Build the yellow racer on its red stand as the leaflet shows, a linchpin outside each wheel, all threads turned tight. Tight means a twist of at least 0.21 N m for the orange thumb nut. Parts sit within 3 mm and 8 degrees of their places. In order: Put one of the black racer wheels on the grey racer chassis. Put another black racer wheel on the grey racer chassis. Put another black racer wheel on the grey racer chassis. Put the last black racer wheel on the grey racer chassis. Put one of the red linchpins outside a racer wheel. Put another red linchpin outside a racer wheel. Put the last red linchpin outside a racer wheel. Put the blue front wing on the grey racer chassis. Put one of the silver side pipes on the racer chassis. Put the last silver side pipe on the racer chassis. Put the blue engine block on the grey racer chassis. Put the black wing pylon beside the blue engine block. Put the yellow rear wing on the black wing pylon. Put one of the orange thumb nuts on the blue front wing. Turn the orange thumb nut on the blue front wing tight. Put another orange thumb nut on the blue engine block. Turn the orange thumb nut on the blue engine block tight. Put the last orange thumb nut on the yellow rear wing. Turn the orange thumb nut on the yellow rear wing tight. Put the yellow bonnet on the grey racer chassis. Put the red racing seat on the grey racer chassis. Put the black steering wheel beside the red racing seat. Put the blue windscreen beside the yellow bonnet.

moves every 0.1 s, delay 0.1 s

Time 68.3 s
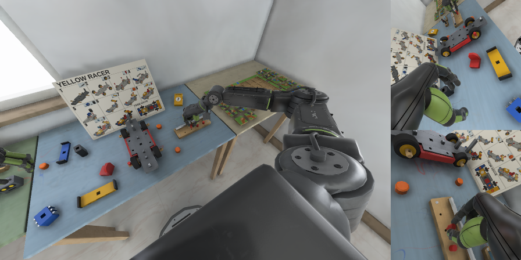C552 R494630362500600500404501527002t515534624i516558625m507544565r490542557l478542552e587568329 L363601286499600500426500433045t515483624i523423626m506423625r490460566l479461559e372557204

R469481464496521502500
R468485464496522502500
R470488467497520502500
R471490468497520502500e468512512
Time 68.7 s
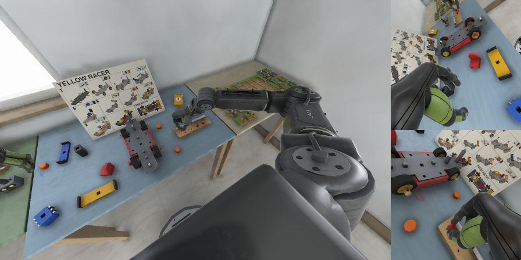C552 R481622348497600496416499554000t516538623i517554624m507544564r490542557l478542552e578572332 L363601287499600500426500433045t515483624i523423626m506423625r490460566l479461559e372557205

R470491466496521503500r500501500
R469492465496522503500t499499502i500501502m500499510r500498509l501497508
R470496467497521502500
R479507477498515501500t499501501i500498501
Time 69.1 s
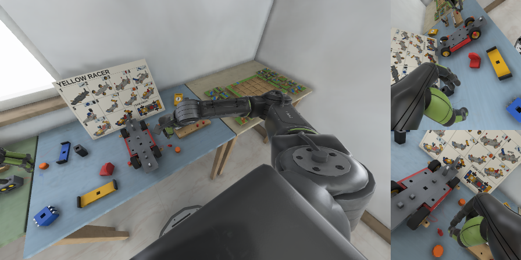C552 R467618333490599493438499578000t516539624i517554625m507543570r490540562l479539557e559580337 L363601287499600500426500433045t515483624i523423626m506423625r490460566l479461559e372557205

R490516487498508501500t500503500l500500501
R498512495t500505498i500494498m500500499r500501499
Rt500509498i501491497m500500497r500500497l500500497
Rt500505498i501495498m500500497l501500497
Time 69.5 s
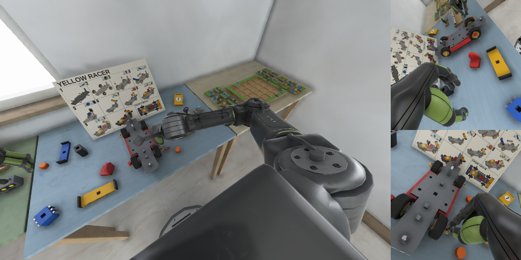C552 R462623328488599492447500585000t515540624i517552626m507543574r490540565l479539559e554584335 L363601287499600500426500433045t515483624i523423626m506423625r490460566l479461559e372557205

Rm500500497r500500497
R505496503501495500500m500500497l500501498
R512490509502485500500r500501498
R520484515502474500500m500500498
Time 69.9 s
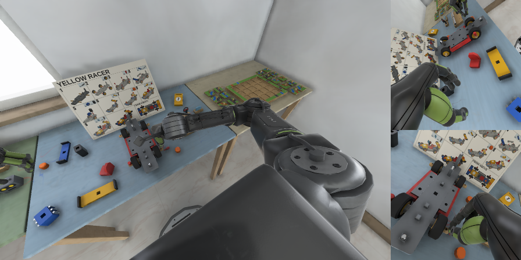C552 R464622329489599493441500581000t515541624i517552625m507543569r490540562l479539556e559582336 L363601287499600500426500433045t515483624i523423626m506423625r490460566l479461559e372557205

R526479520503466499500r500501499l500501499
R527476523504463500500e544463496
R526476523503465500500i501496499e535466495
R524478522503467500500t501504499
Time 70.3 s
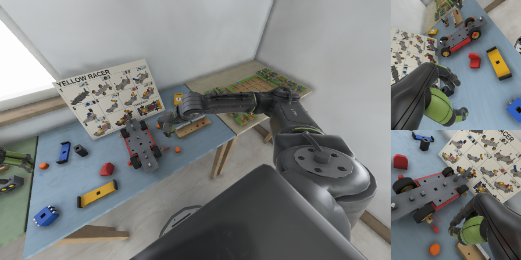C552 R474613338495600493409498542000t515541624i517552625m507543568r490541561l478540555e577567334 L363601287499600500426500433045t515483624i523423626m506423625r490460566l479461559e372557204

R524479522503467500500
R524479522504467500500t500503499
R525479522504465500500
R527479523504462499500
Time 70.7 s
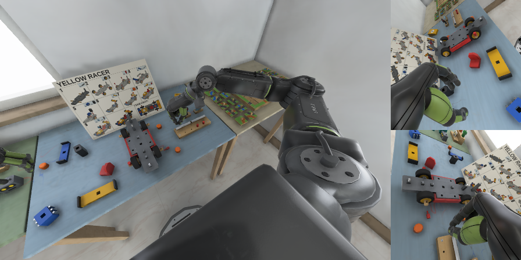C552 R485604348499600496400498492000t515541624i517552626m507543568r490541561l478541555e581562333 L363601287499600500426500433045t515483624i523423626m506423625r490460566l479461559e372557205

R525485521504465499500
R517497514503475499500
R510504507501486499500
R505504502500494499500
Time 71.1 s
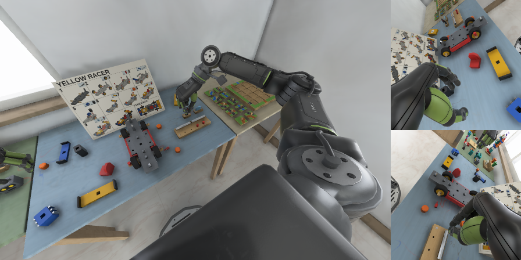C552 R494600356500600500413499450000t515540624i517552626m507543568r490541561l478541555e578562335 L363601287499600500426500433045t515483624i523423626m506423625r490460566l479461559e372557204

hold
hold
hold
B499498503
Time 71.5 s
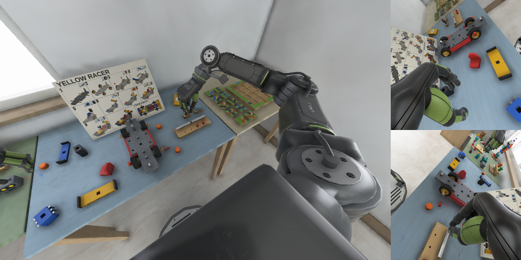C552 R494601356500600499415500448000t515540624i517552626m507543568r490541561l478541555e577563335 L363601286499600500426500433045t515483624i523423626m506423625r490460566l479461559e372557204

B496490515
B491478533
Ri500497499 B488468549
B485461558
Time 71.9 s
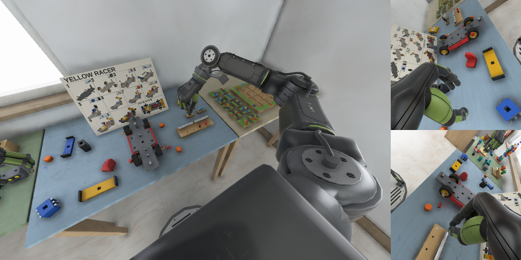C552 R495601356501600500415500448000t515540624i517552626m507543568r490541561l478541555e579562335 L364601287500600500426500432045t515483624i523423626m506423625r490460566l479461559e374556204

B484457562
Ri501497499 B485458561
B487464554
B490473541
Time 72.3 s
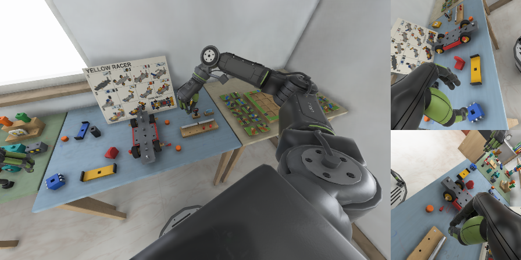C552 R494601356500600499415500448000t515541624i517552626m507543568r490541561l478541555e576563335 L362601287499600500426499433045t515483624i523423626m506423625r490460566l479461559e371557205

B494484524
hold
hold
hold
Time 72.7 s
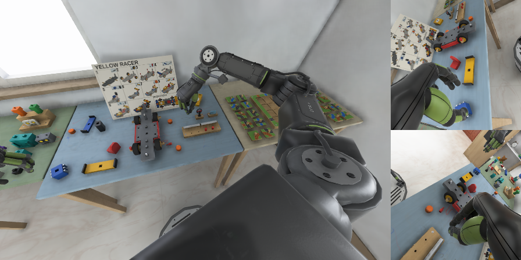C552 R494601356500600499415500448000t515541624i517552626m507543568r490541561l478541555e576563335 L362601286499600500426500433045t515483624i523423626m506423625r490460566l479461559e372557204

hold
hold
hold
hold
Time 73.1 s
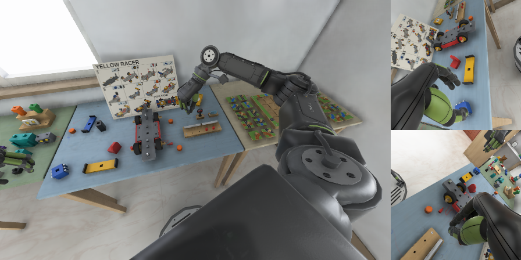C552 R494601356500600500415500448000t515541624i517552626m507543568r490541561l478541555e577562335 L363601286499600500426500433045t515483624i523423626m506423625r490460566l479461559e372557204

hold
hold
Rt500502499i500498500
Rt500493501i499510502m500500501
Rt500477503i498527503m500500503r500500501l501499501
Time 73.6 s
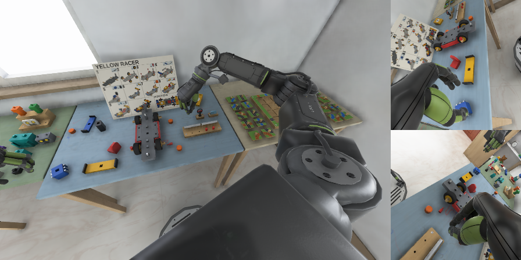C552 R494601356500600499415500448000t515540624i517553626m507543568r490541561l478541555e577563335 L363601287499600500426500433045t515483624i523423626m506423625r490460566l479461559e372557204

Rt500459502i498546499m500500505r500500502l501499502
Rt500457498i499542495m499500505l501499503
Rt500470496r500500502l500499504
Rt500485496r500500502l500500502
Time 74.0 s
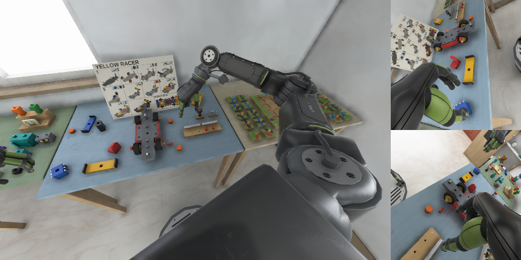C552 R494601356500600499415500448060t515497625i515601625m506543573r490541563l479539557e577563335 L363601286499600500426500433045t515483624i523423626m506423625r490460566l479461559e372557204

Rr500500502l500500502
Ri500501500r500500502
hold
Rr500499501
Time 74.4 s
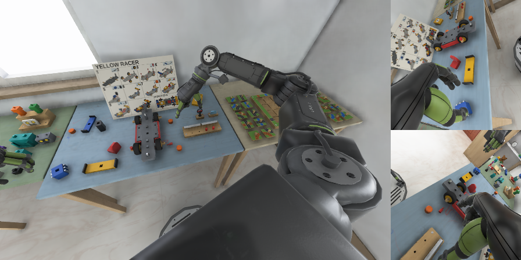C552 R494601356500600499415500448073t515487623i515607623m506543574r490541566l479539560e577563335 L363601286499600500426500433045t515483624i523423626m506423625r490460566l479461559e372557204

hold
Ri500499500
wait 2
R497503497501494502500t500503501i500497501
R494507495502488505500t500506502i500494502
R492509494502487506500i500495502
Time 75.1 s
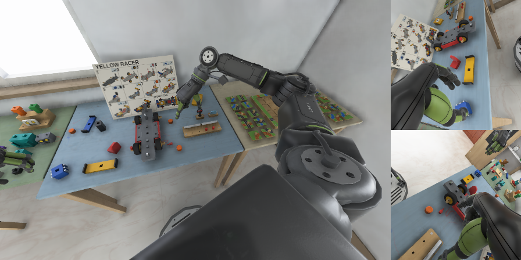C552 R493603355497600501420498440068t515490624i515602624m506543574r490540566l479539560e576564336 L363601286499600500426500433045t515483624i523423626m506423625r490460566l479461559e372557204

R492510494502487505500t500507501i500494501
R492509494502486505500t500506501i500494501m500500499r500500499l500500499
R493509494502486506500t500503500i500496500m501500500r500501500
R493509493502487506500t500503500i500497500r500500501
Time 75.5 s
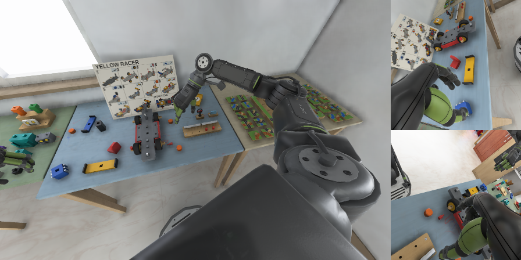C552 R488607353488599502435493425057t515497625i515595626m506543574r490540566l478539559e572568336 L363601286499600500426500433045t515483624i523423626m506423625r490460566l479461560e372557204

R493509494502487505500i500497499m500500501r500500501
R492509494502487505500t500503500i500497500
R492509495502487506500t500505499i500496498
R493509495502486506500t500503500i500495495
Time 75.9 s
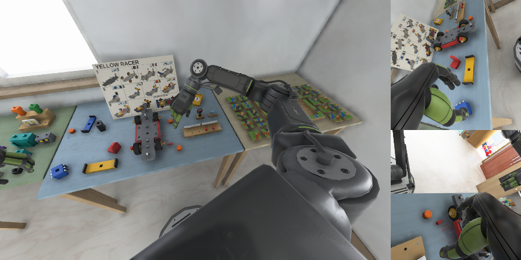C552 R484612350479598501452491413050t515502625i515590625m506543575r490540566l478539559e568571337 L363601286499600500426500433045t515483624i523423626m506423625r490460566l479461560e372557204

R493509494502486505500t500503498i500495492
R492509494503487505500t500504493i500496492e489503502
R492509495503487505500t500505492i500496492
R493509495502487505500i500496493
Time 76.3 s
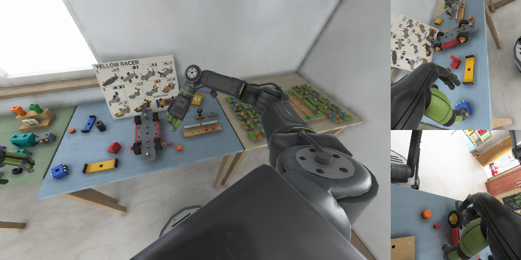C552 R480616348471596499472491404041t515508619i515583615m506543575r490540566l478539559e563573338 L363601286499600500426500433045t515483624i523423626m506423625r490460566l479461559e372557204

R493510495502486506500t500506491i500495493
R492510495502486506500t500506491i500496495
R492510494502487505500t501505492i501496497
R492510495502487505500t501504496i501496500
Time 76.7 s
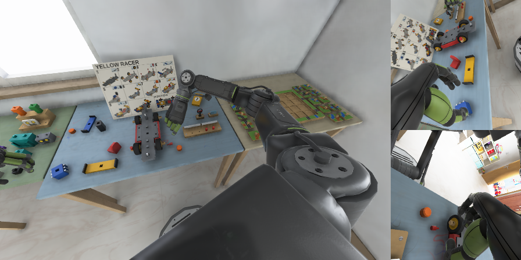C552 R476621345464593495493492401031t516514608i516577607m506543575r490540566l478539559e557577338 L363601286499600500426500433045t515483624i523423626m506423625r490460566l479461559e372557204

R493510495502486505500t501505498i501495500
R493510495502487505500t500505499i500495500
R492510495502487505500t500505500i500495500
R492511495503487506500t500504500i500495500
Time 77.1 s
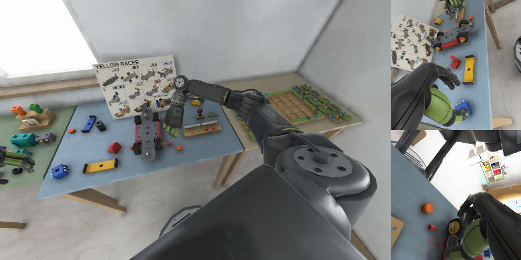C552 R472626343458590489515495401022t516520607i517571608m506543575r490540566l478539559e550579338 L363601286499600500426500433045t515483624i523423626m506423625r490460566l479461559e372557204

R493513495503487505500t501503500i501495500
R495516496502489504500
R497518498501493503500t501503500i500498500e489504499
R499511499t500503500
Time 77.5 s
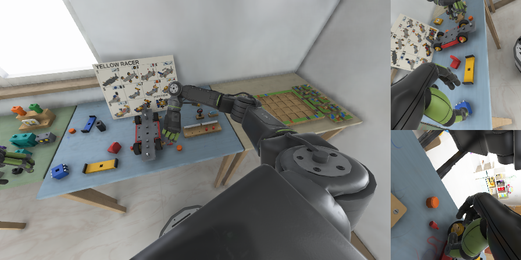C552 R469633341454587484531499405016t517524607i518566608m506543575r490540566l478539559e545582337 L363601286499600500426500433045t515483624i523423626m506423625r490460566l479461559e372557204

R500502499500499501500t500504500
Rt500500499i500498499m500500499r500500499
Rt500502499i501496499m500500497r500500497l501500498
Rt500500499i500499500m500501500r500500499l501500500
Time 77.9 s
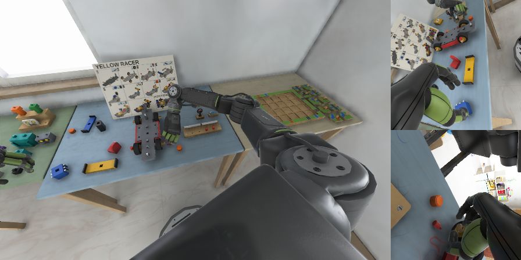C552 R469634341454587483532499405012t517527606i518564607m506543573r490540565l479539559e545582337 L363601286499600500426500433045t515483624i523423626m506423625r490460566l479461559e372557204

Rt500503499i500498499m500500499r500500499l500500499
R501499501t500500501i499502501m500500502r500500501l500500502
R502499501r500500501l500500501
hold
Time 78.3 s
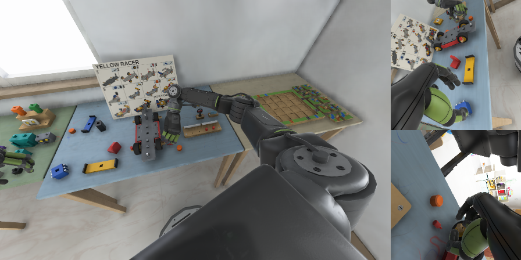C552 R469634341454587484532499405011t517528606i517565608m506543574r490540565l479539559e545582337 L363601286499600500426500433045t515483624i523423626m506423625r490460566l479461559e372557204

Ri500501500
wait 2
R501509500501499500500
R501519500501497501500
R500523500
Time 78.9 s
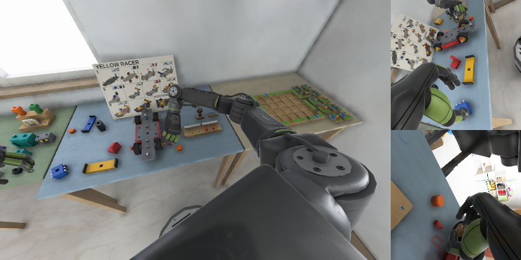C552 R469637341454587484533500406012t517528607i517566608m506543574r490540566l479539559e543584336 L363601286499600500426500433045t515483624i523423626m506423625r490460566l479461560e372557204

R501523501500499501500
R501519500
R501514500
R501507500
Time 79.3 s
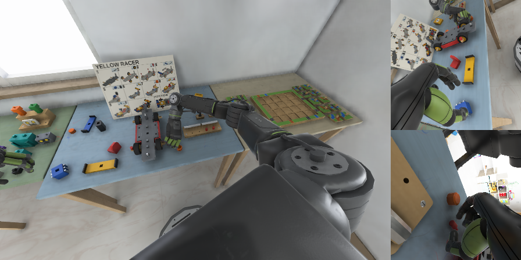C552 R469646341453586482535499406012t517528607i517566608m506543574r490540566l479539559e541587334 L363601286499600500426500433045t515483624i523423626m506423625r490460566l479461559e372557204

hold
Rt500505500i500495501
hold
R501501500
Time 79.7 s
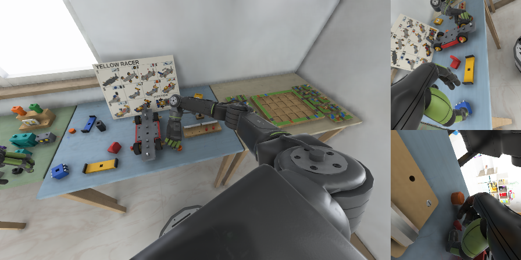C552 R469647342453586482535499406009t517530607i518564608m506543574r490540566l479539559e541587335 L363601287499600500426500433045t515483624i523423626m506423625r490460566l479461559e372557205

Ri501495500
Rt501501500i501495500
Rt501502500i501495500
Rt500503500i500495501
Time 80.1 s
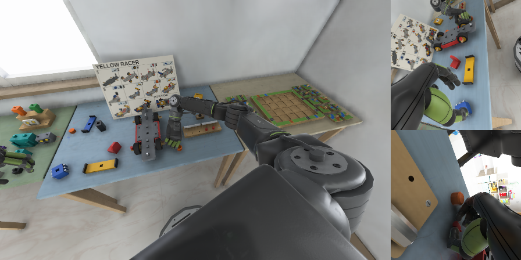C552 R469647342453586482535500406003t517533607i518559607m506543574r490540566l479539559e541587335 L363601287499600500426500433045t515483624i523423626m506423625r490460566l479461559e372557205

Rt500499499i500499500
Rt500501498i500498498m500500498r500500499l500500499
Rt501503498i501497498m500500497r500500497l501500497
Rm500500497
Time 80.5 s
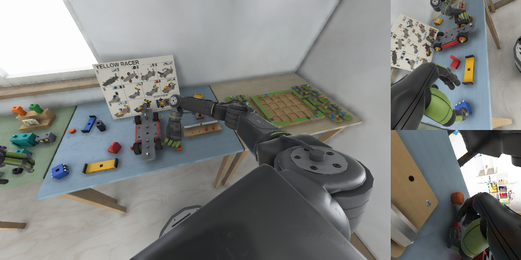C552 R469647342453586482535500406003t517533606i519558607m506543573r490540565l479539559e541587335 L363601287499600500426500433045t515483624i523423626m506423625r490460566l479461559e372557205

Rm500500497r500500497l501501497
Rm500500497r500500497
Rt500503499m500500497l500500498
Rm500500497r500500497l500500498
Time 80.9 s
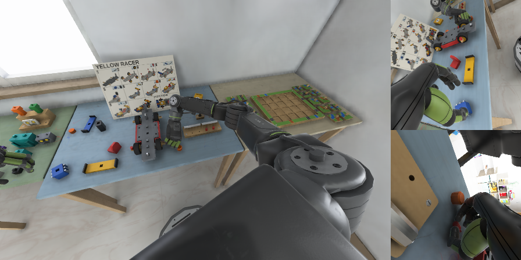C552 R469647342453586482535500406002t518534606i519558607m506543568r490540561l479540555e541587335 L363601287499600500426500433045t515483624i523423626m506423625r490460566l479461560e372557205

R502499500
R502495500i500496499m500500497r500501498l500501498
R502489500
R501482499t500502499i500497499m500501499r499502499
R501476499m500501501r499501500l500500501
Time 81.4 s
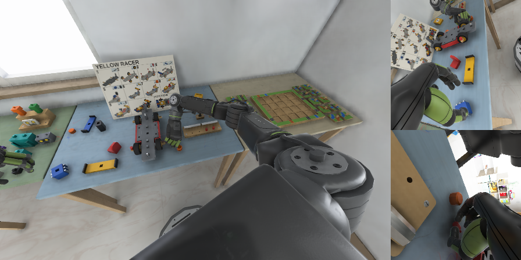C552 R469644341453587483535500406002t518534606i518558608m506544565r490541558l479541552e542586335 L363601286499600500426500433045t515483624i523423626m506423625r490460566l479461559e372557204

R501462499m500500502r500500501e506483508
R501446499t500501500r500500502l500500502
R502437499m500500502
R502435499
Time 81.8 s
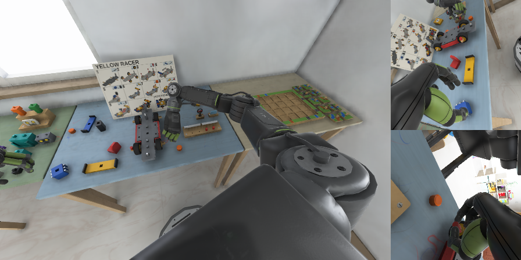C552 R469625342453587483534500406002t518534606i518558608m506544567r490541560l478541554e546577339 L363601286499600500426500433045t515483624i523423626m506423625r490460566l479461559e372557204

R501444499t500502499e499477507
R501458499t500503499i501496499e497479506
R501477499t500504498i501496498m500500499r500500499l501500499e497490503
Rt500502499i501497499
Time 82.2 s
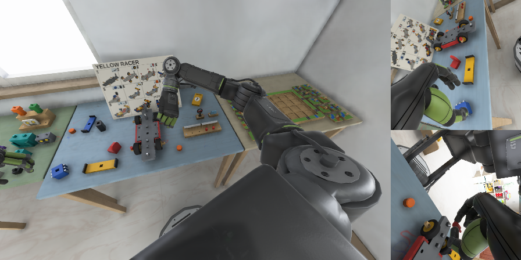C552 R469604342453587483534501406002t518534606i519557608m506544568r490542560l478541554e546570341 L363601286499600500426500433045t515483624i523423626m506423625r490460566l479461559e372557204

Rl501500500
Rm500500501r500500501
hold
hold
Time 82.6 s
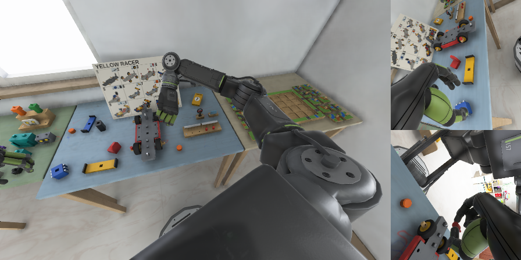C552 R469603341453587483534500406002t518534606i519557608m506544568r490541560l479541554e546570341 L363601286499600500426500433045t515483624i523423626m506423625r490460566l479461559e372557204

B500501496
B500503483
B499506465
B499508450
